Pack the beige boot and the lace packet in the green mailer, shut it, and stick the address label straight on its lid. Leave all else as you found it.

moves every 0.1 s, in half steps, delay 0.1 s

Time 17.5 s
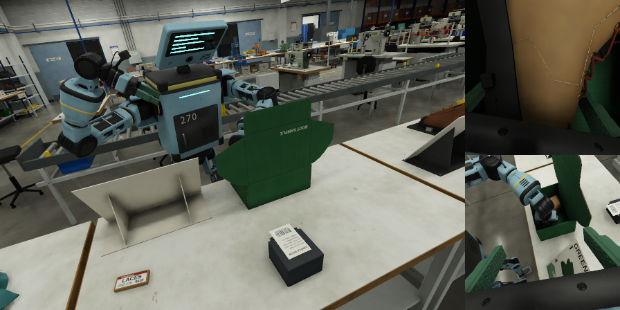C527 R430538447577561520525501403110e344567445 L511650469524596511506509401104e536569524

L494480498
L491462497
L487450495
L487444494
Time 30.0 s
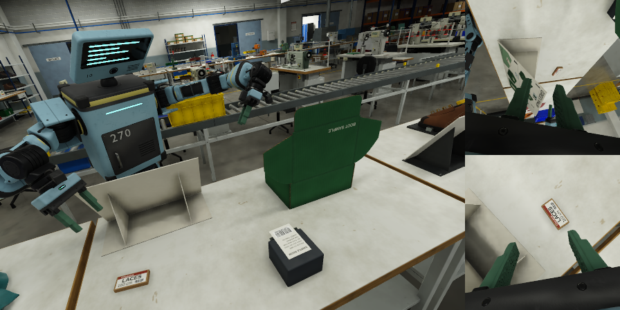C527 R385608368548588495483503402070e288582394 L498571461450572452539469413032e477546546

R526588454496460469500 L448450478507462555500
R524580460496462469500 L454452480505464553500
R519558470498472476500 L465464484504472539500e505500534
R511536480497484484500 L478478490502482524500
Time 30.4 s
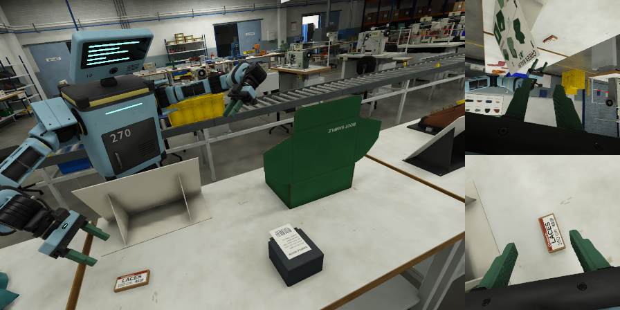C527 R389627359565575509512502401074e291591397 L487560457440551439569494428032e478548554

R505516491498492493500 L491488497501492511500
R501506498499498497500
hold
hold
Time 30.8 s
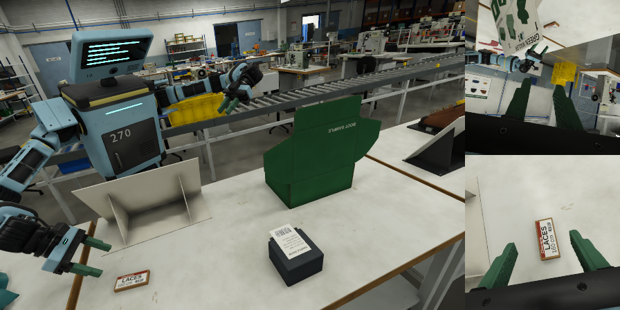C527 R390630357568572512517500401074e291593397 L485558456440547435573500432032e478548555

R504508499 L500500500
R508522501
R516542503
R521558505 L500500500
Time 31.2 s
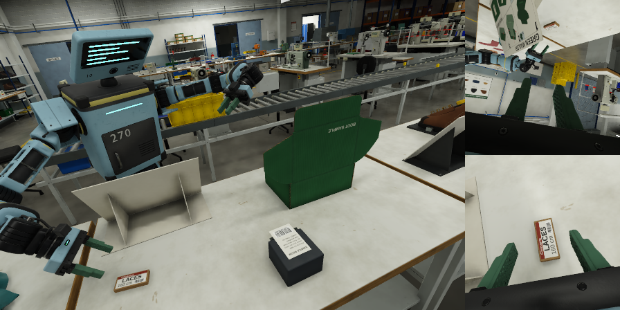C527 R391633357569572511517500401074e294595398 L485558456440547436573500432032e478547555

R524564504
R524560504
R521550505500500500500
R518542504500500500497
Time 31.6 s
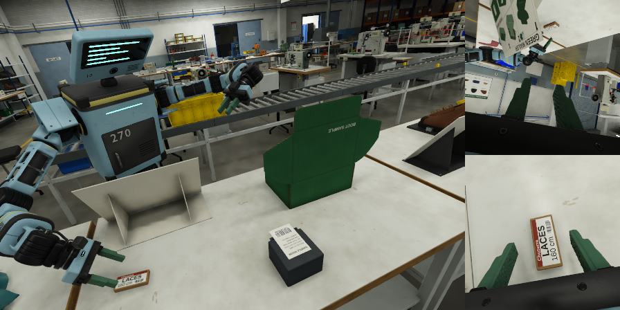C527 R397647359568572512517500401074e300601400 L485558456440547436573500432032e478547555

R515534501
R512530502
R510520501
R506512500
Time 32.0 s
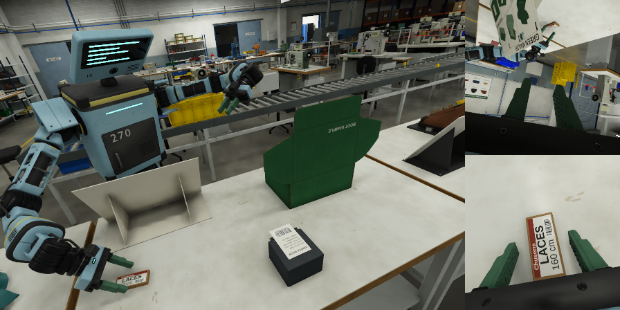C527 R400654359568572512517500401071e304603401 L485558456440547436573500432032e478547555

R504504501
hold
hold
R500500500500500500460
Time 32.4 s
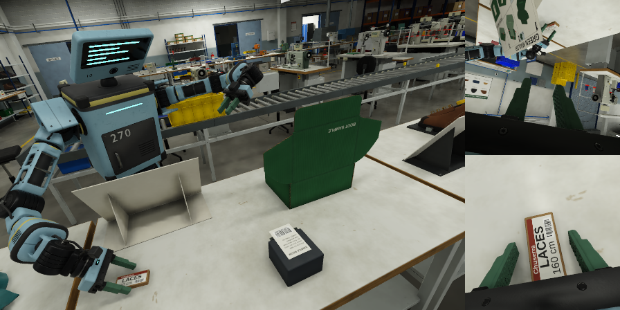C527 R400655359568572512517500401071e304604401 L485558456440547436573500432032e478547555

R500500500500500500460
R500500500500500500460
R500500500500500500460
R500500500500500500490
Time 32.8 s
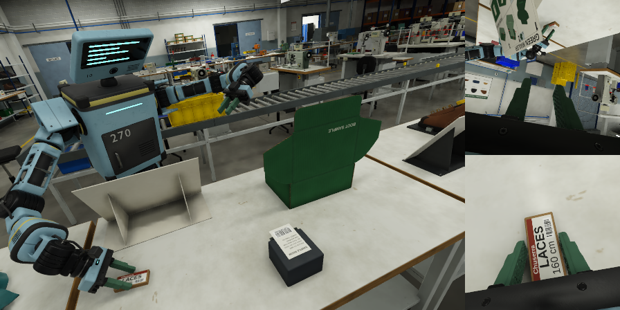C527 R400655359568572512517500401043e304604401 L485558456440547436573500432032e478547555

R500500500500500500490
R500500500500500500490
R500492500
R498484499
R498468499
R500454500
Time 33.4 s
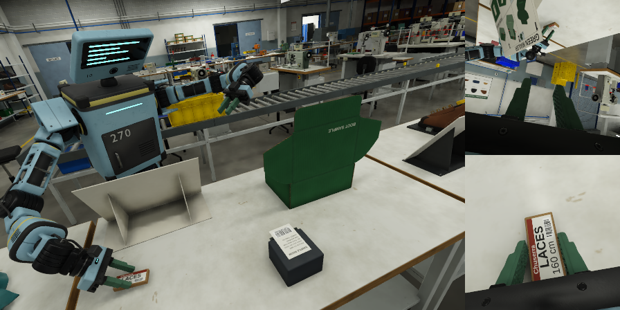C527 R400653359568572512517500401043e303602400 L485558456440547436573500432032e478548555

R500450500
R500454500
R500464500
R500476500
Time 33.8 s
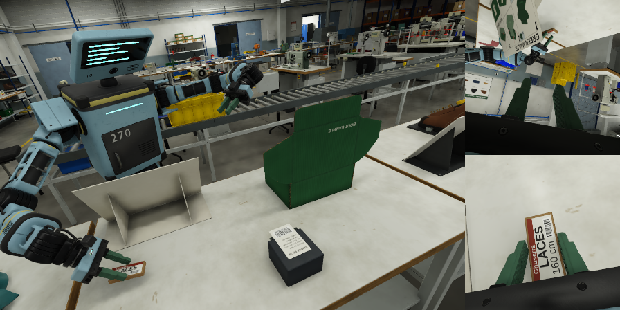C527 R400642359568572511517500401043e301599398 L485558456440547436573500432032e478547555

R500490500
hold
hold
R497472497486496504500
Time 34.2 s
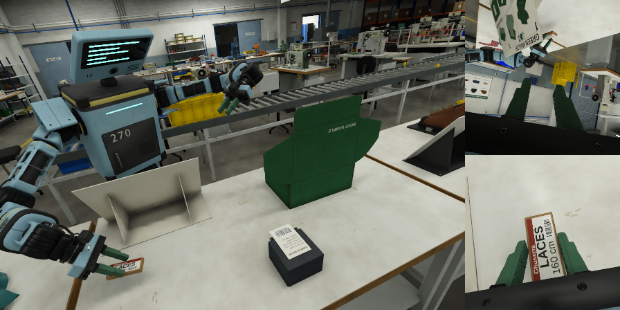C527 R400640359568572512517500401043e301598398 L485558456440547436573500432032e478548555

R494440494471492509500
R487404500470496513500
R483382511476506515500
R483368526491520514500
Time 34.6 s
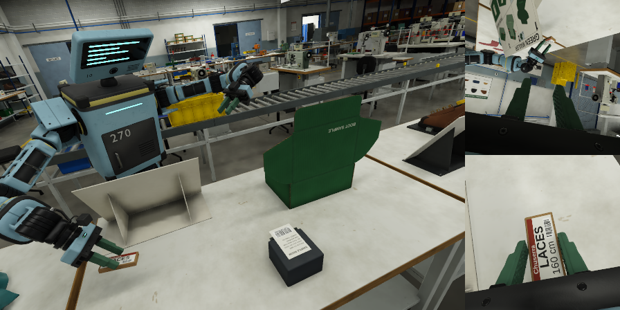C527 R398624359563578500520483404043e296588394 L485558456440547436573500432032e478547555

R482368540506534508500
R486370548505544498500
R490374556498550489500
R494384568495552484500
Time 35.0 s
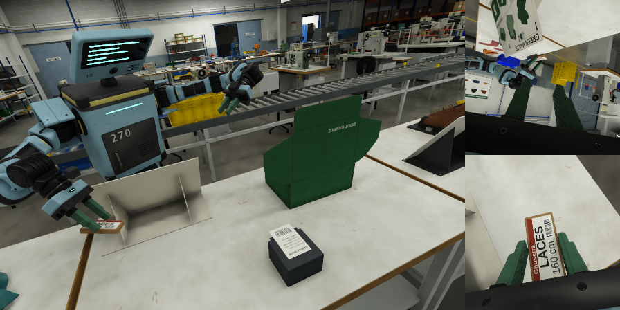C527 R395595368559579482493483402043e293578392 L485558456440547436573500432032e478548555

R498402580501550479500
R503428592511540480500
R505452597520528484500
R506472576521518488500
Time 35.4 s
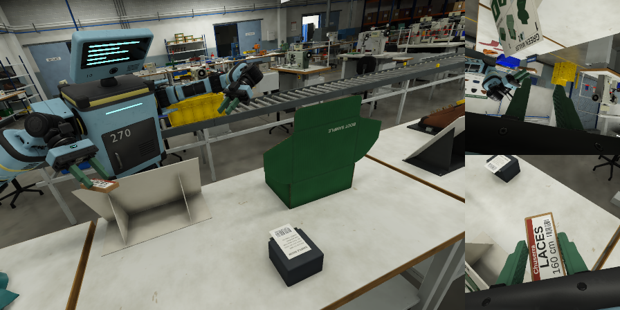C527 R395575386560572464459489409043e300575390 L485558456440547436573500432032e478548555

R504486550515510493500
R502494524508504496500
R502500507
hold
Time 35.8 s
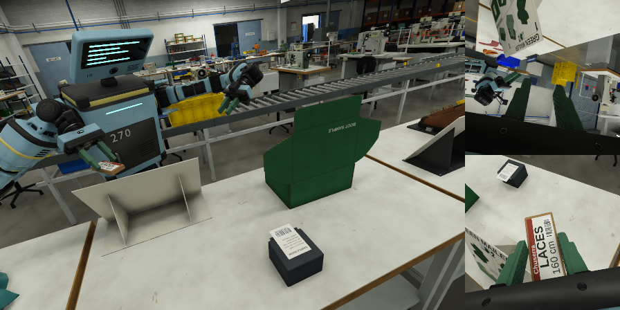C527 R395572396561572466452499412043e303575390 L485558456440547436573500432032e478547555

hold
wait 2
B501502499
B501505498
B502507497
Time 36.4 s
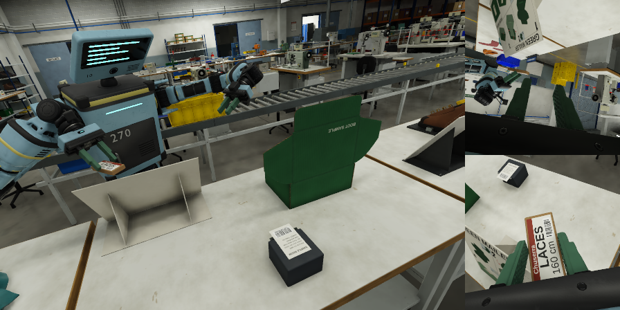C527 R396572396561572467453500412043e304575390 L485558456440547436573500432032e479547555

B502509497
B502511496
B503512495
B504514494
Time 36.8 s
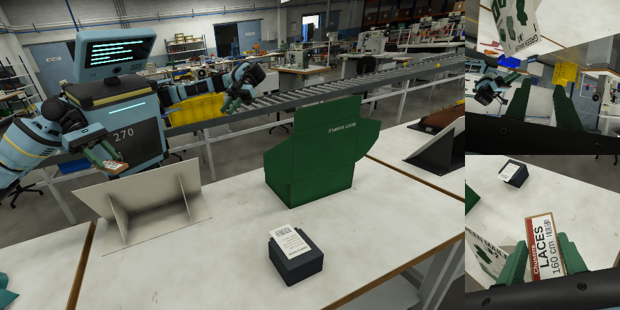C527 R398572398561572466452500413043e306575393 L488558457439547436572500431032e484547556

B504516494
B505518494
B505519493
B505521492
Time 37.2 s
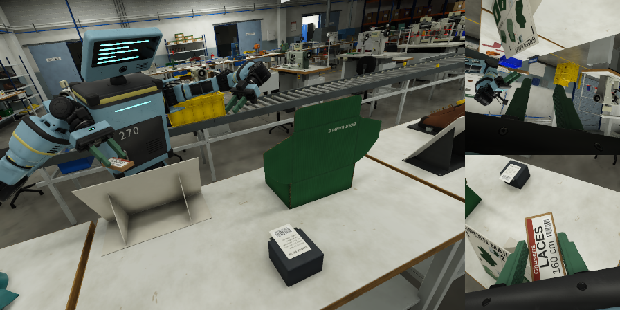C527 R402572401560572465450500413043e310575399 L494558458438547438571500429032e491547558

B506523491
B507524490
B507525490
B507527489
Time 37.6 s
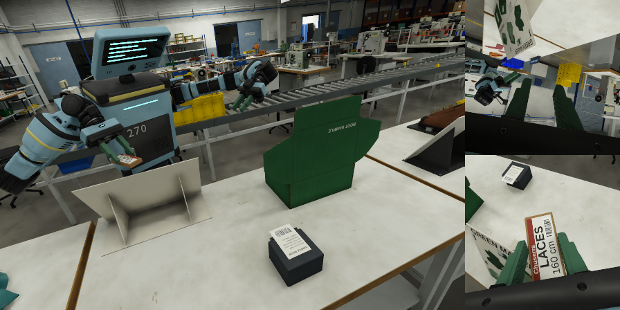C527 R408572405559572463447499415043e316575406 L501558460436547439569500427032e502547560

B507529489
B508530488
B508531488
B508532488
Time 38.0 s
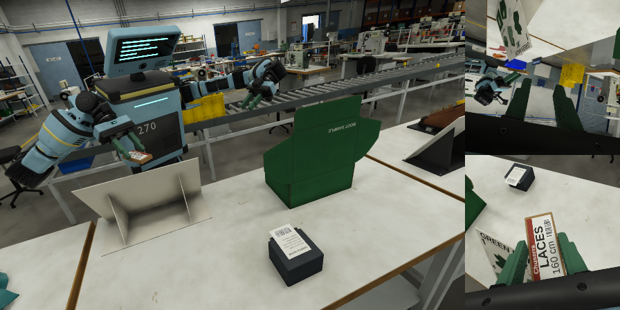C527 R415572410558572461444499417043e324575414 L510558462434547442566500425032e515547561

B509533487
B509535486
B509536486
B510536486
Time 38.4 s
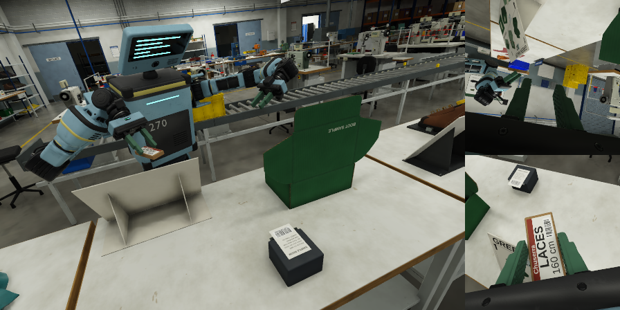C527 R424572416556572459441500419043e333575424 L520558463431547445563500422032e530547563

B510537486
B510537486
B510538485
B510539485
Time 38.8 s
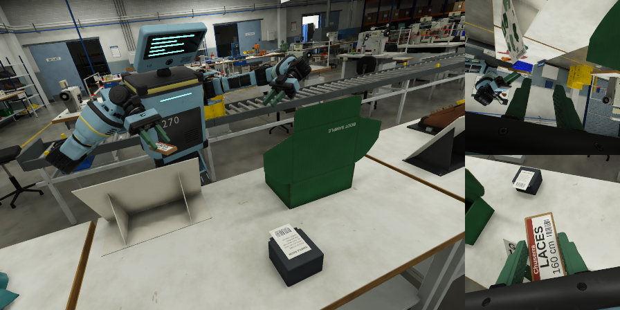C527 R434572421554572456438499422043e343575433 L533558464429547448559500420032e546547563

B510539485
B510539485
B511540484
B511540484
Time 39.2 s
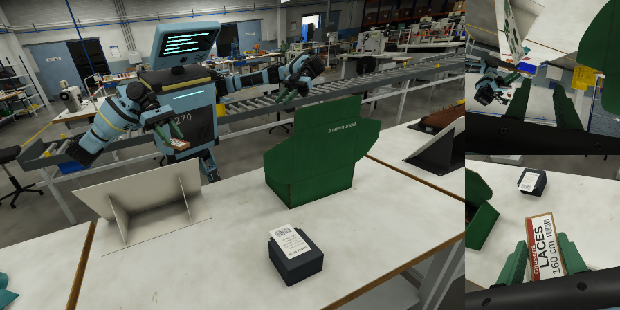C527 R444572427552572454434499425043e355575443 L545558465427547451556500417032e563547564

B511540484
B510539485
B510539485
B510539485
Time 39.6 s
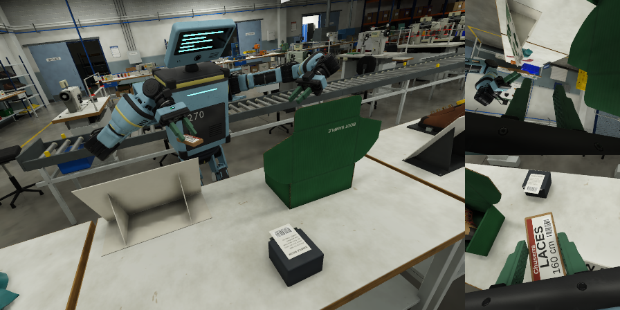C527 R455572432550572451430499428043e366575453 L558558466424547455551500414032e581547563

B511539485
B511539485
B510538485
B510537485
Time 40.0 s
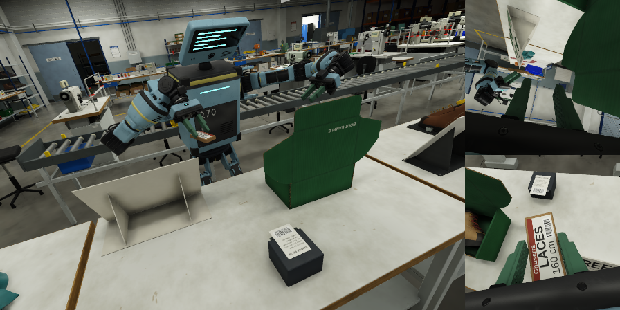C527 R467572436547572449427499432043e378575461 L571558465422547458547500412032e598547561

B509536486
B509536486
B509535486
B509534487
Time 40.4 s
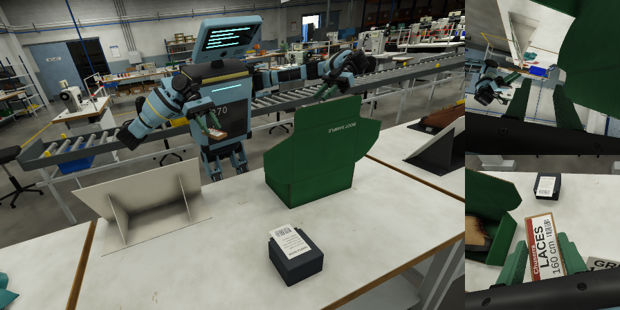C527 R477572440545572447424500435043e390575469 L582558464421547462543500410032e613547559

B509533487
B509532488
B508531488
B507529489
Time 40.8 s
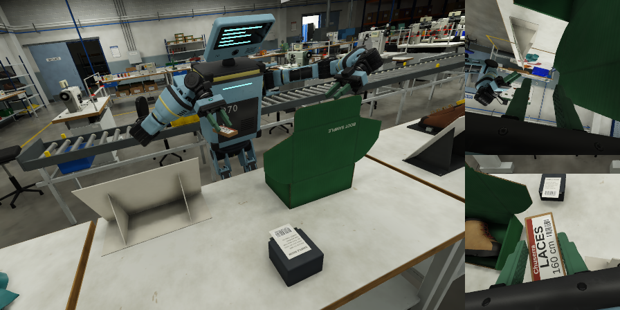C527 R487572443543572445422499438043e401575475 L592558463419547465540500408032e627547556

B507528489
B507526490
B507525490
B506524491
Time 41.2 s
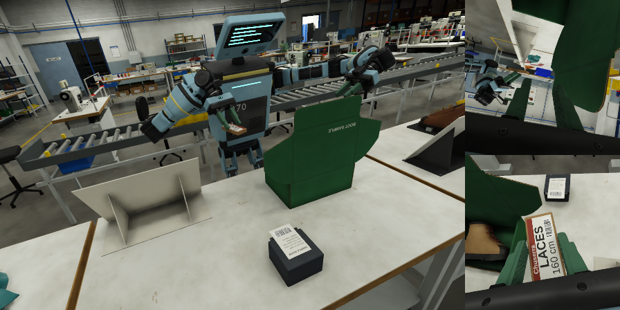C527 R495572445541572444420499441043e410575480 L601558462418547467537500407032e639547554

B506522491
B505520492
B505518493
B504517494
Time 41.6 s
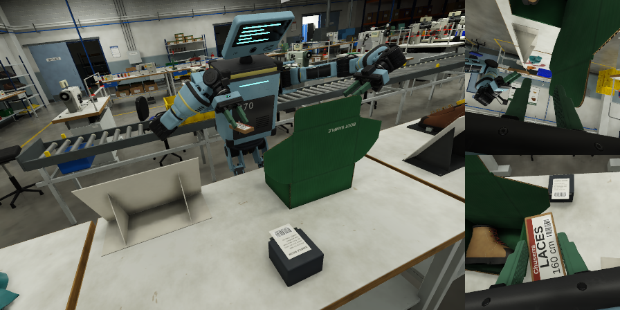C527 R501572447539572443418499443043e416575483 L608558460417547470534500406032e648547552

B504515494
B503513494
B503511495
B503510497
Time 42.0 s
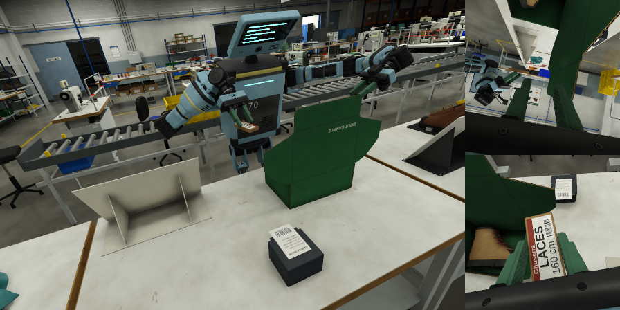C527 R505572448538572442417499444043e421575486 L612558459417547471533500405032e653547550

B502508497
B501506498
B501504499
hold
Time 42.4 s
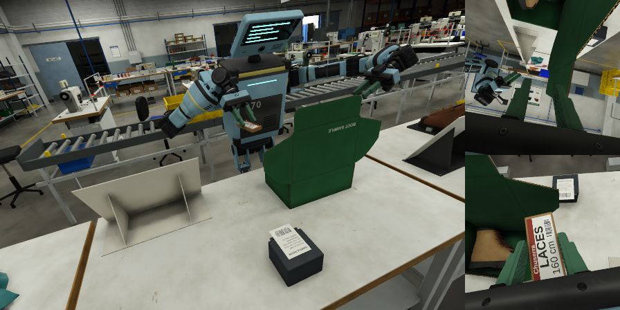C527 R508572448538572442417499445043e423575487 L615558459416547472532500405032e656547550

hold
hold
hold
hold
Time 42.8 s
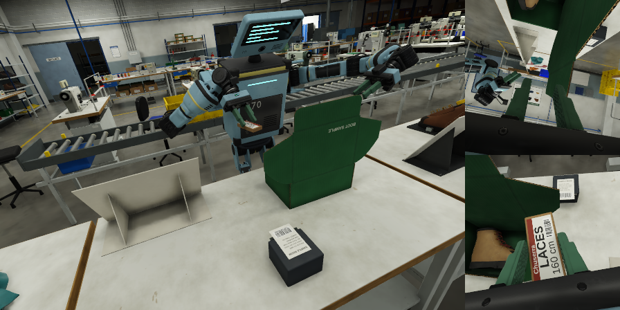C527 R507572448538572442417500445043e423575487 L615558459416547472532500405032e656547549

R509514503500500500508 L501500492
R521532507 L499500478
R536558512500502500500 L496502461
R551578517 L495502447
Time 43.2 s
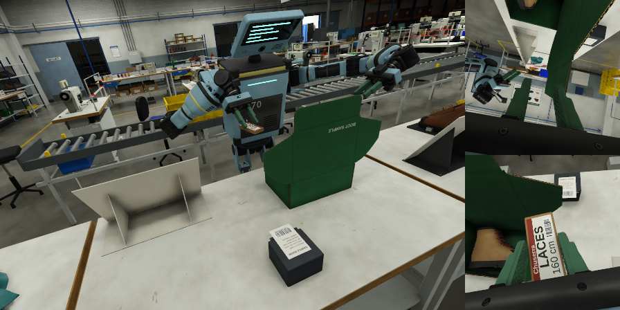C527 R511577449538572442416499445044e426579486 L615558456416547472532500405032e653547545

R561590521500502500500 L486508449
R562594523501504498508 L474514459500500500497
R559592524 L463520473
R556586521500502500500 L458524481500498500497
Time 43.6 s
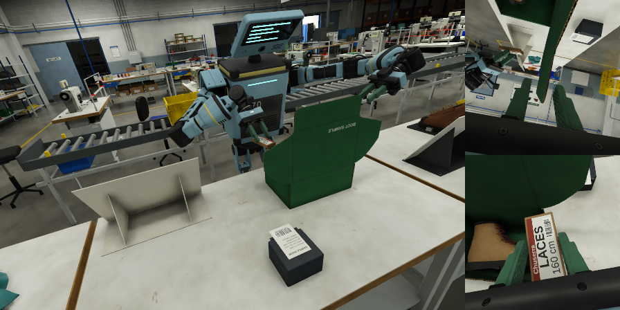C527 R524598454537572441415500447044e435592486 L611560446416547472531500405029e644548535

R541564516500502500500 L464520488
R526540511 L475514492500500500497
R511518504 L489506496
R506506502 L496502501498500499497
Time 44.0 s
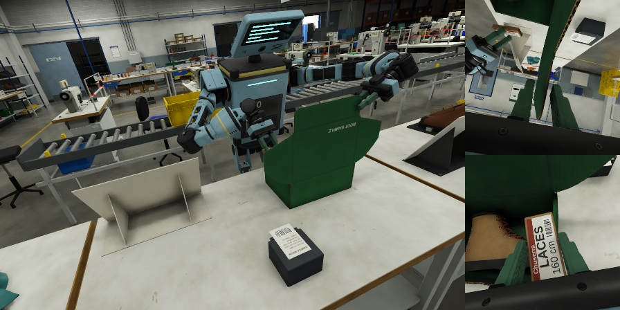C527 R532610458536572441415500448044e440598487 L604564443416547472532500405024e643550534

R514502503 L498502506485500495500
R530504504 L498504512467500491497
R557508507 L498504518450500485500
R578514512 L495506521435500480497
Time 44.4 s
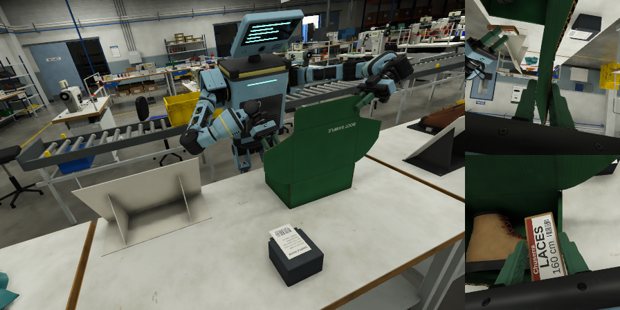C527 R536611458536572441415500448044e448600485 L603565444419546464531482407018e651552542

R590516514e587508485 L495508521429500480500
R593516513e585486480 L493512521429500480497
R594516511e582470477 L494516517429500478500
R594520511e582472483 L495522513429500478500
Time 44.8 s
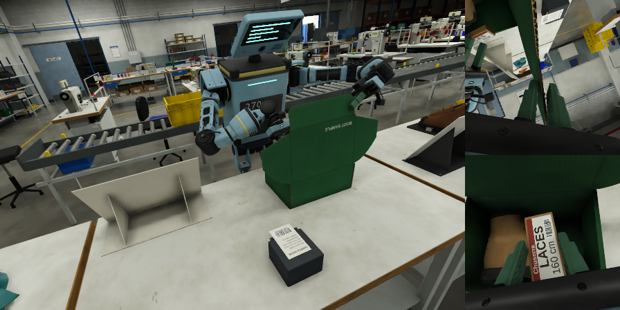C527 R557615461536572441415500448044e467597481 L602566449426534442524432430014e661560556

R585528506e574484494 L497528509429500478500
R575536498e560484497 L496532507427500477500
R558544490e544494502 L497532503427500477500
R542550483e528496503 L496532499427500477500
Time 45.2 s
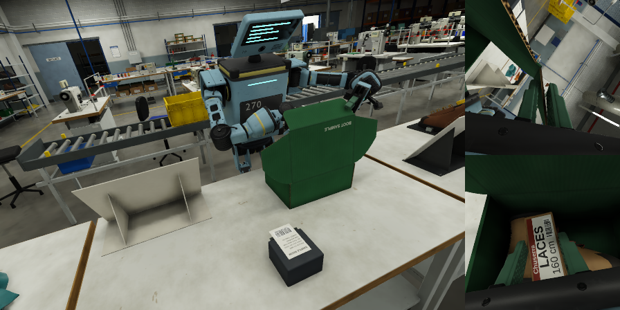C527 R574622462536572441415500448044e481594481 L601570452431511429508403477014e663577564

R527550482e517492499 L498534495427500477500
R517538482e508496501 L501534492429500478500
R506528487e503504503 L504532489429498478497
R503516492 L505530485431498481500
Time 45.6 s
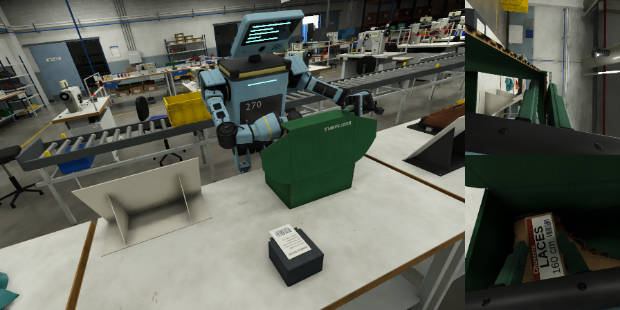C527 R580632459536572441415500448044e484594481 L601575452430486430489405530013e650604564

R501508496 L505528487444500485497
R503504499500500500519 L503522491460500488513
L503520492479500493500
hold
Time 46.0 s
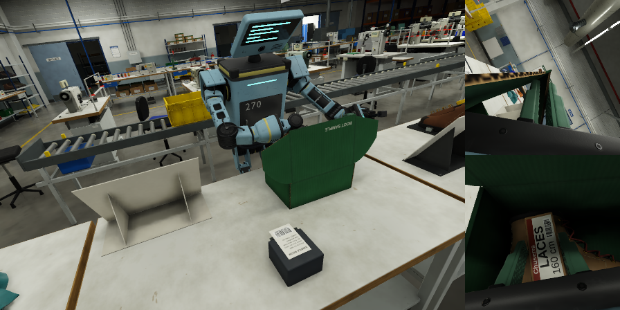C527 R580633458536572441415500448058e484594482 L601579450428469438478425563024e639614559

hold
L501508498
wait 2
R500494500 L507512504
R497484501 L514514513
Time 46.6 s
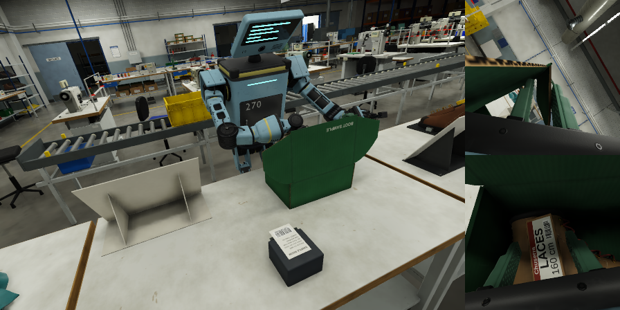C527 R580633458536572441415500448063e484594482 L601579450427469439478426564025e639614559

R496470505 L526518524
R497460508 L538516532503500499500
R497454508 L545498536500492487500
R496456507500498500497 L543476534501490473503
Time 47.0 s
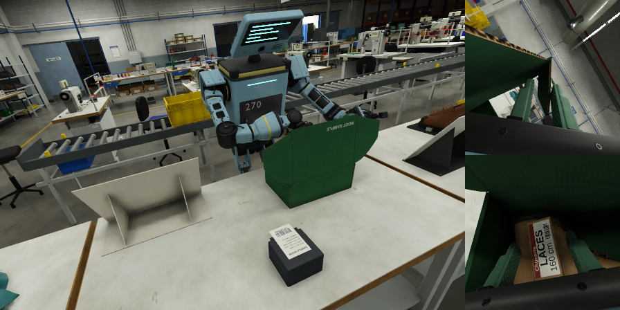C527 R579626459536572441415500448063e484591480 L607581456428470437475426563025e644614567

R486466504497492501500 L537476527505504453500
R475476498494482500496 L533484522511522438500
R456474493491464501500 L534494518515532431500
R437462493486450504495 L536496519518534430504
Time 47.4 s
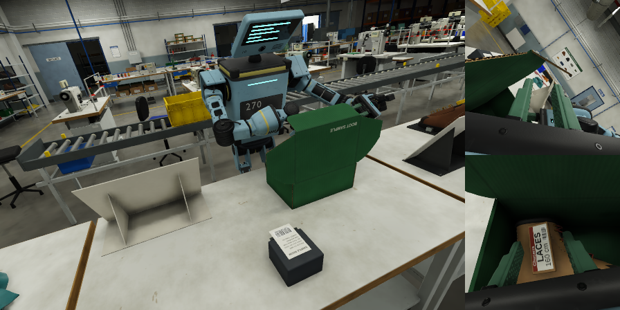C527 R576618460542570443421498439056e474587477 L616576462418503443454438563028e657594566

R425452489485442506500e369446487 L539494522516532429500
R420452487488438511496 L544492521516532429500
R420450481492440518500 L542496512512534432500
R420448473494444525497 L542498502507534435500
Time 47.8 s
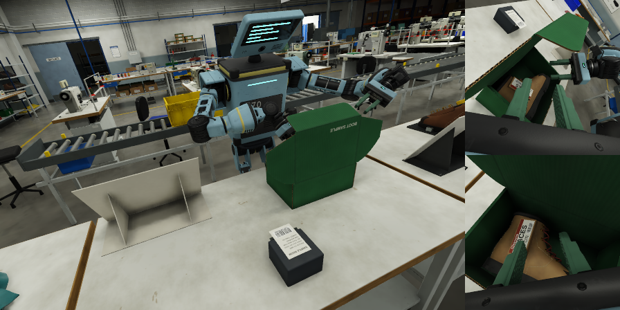C527 R559608457560569459455486412047e447574476 L625575466422553466442458570032e658573554

R421446465495446532500 L539506486502536439500
R421442460498448537500 L537510472496540444503
R417440457498450542500 L533514458490542448500
R414438456498448542495 L530518449487542451500
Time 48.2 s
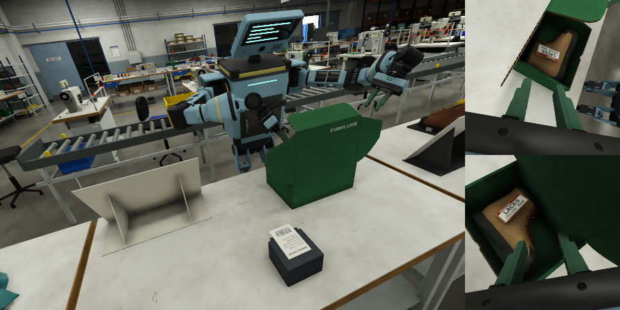C527 R541595449554582479497477403044e437559478 L634576463446583485450483585035e649558539

R414438456498446542500 L524518455488534462500
R412438453498448544500 L515512469491524476500
R422444450500456538500 L506508483496512488500
R432452445502466530496 L501504492498504495500
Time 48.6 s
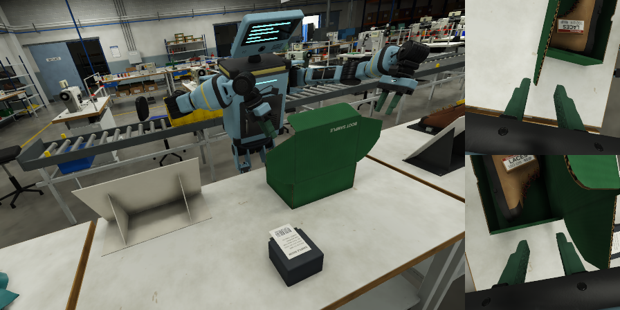C527 R522582438532595495541481411039e441549477 L638578455465593489468499595035e641552532

R449470438509484518500
R471488431515504505500
R491504427521520494500
R506512428522532486500 L500502500
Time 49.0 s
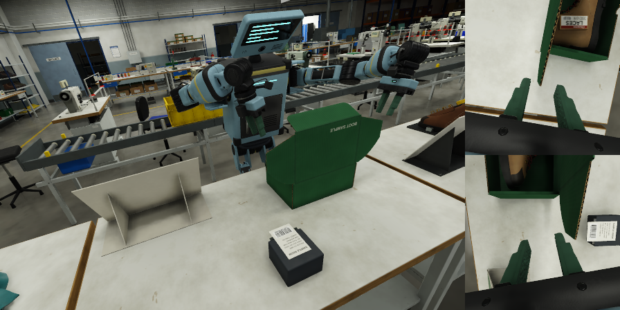C527 R513576424524597505549493413035e451545475 L638578455466593489469500595035e641552532

R509514444517528487500
R506510464511520493500
R504506482505512498500
hold
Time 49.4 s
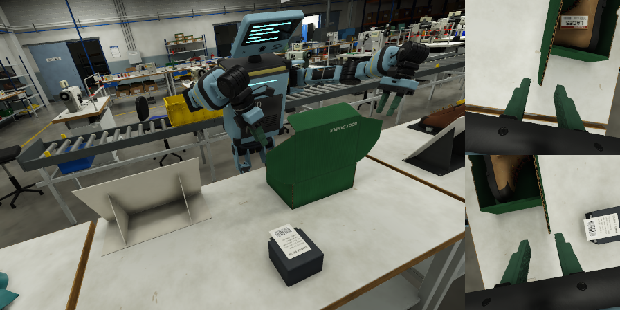C527 R514578414534593512533500405035e461546473 L639579455466593489469500595035e642552532

hold
hold
hold
hold
R507514498500500500497 L498512499500500500497
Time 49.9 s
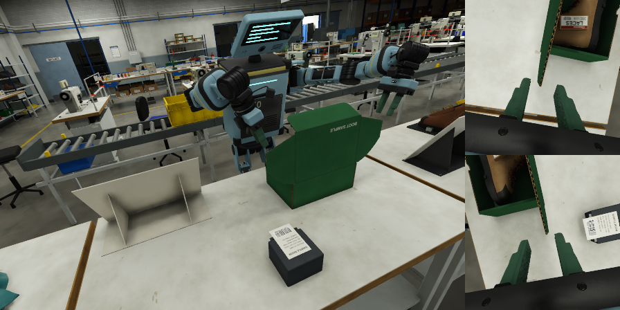C527 R514579414534593511532500405035e461546473 L639579455466593489469500595035e642552532

R515530499500500500492 L494526498500498500493
R521546501500498500500 L491542497
R523550501500498500497 L487548495500498500496
R518544502 L489540496
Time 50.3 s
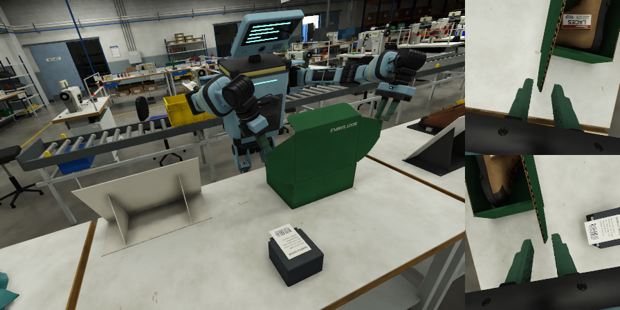C527 R518588414533593512533500405024e462551472 L636587454466593488467500595024e643558533

R512528502 L492528497
R506514502 L494514500
hold
L500500500
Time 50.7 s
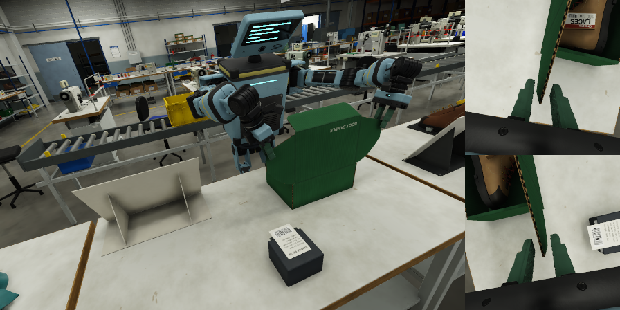C527 R520592414533593512532500405024e462553472 L635591454466593488467500594024e644560534

R500500500500500500476 L501500498500500500477
hold
L500500500
hold
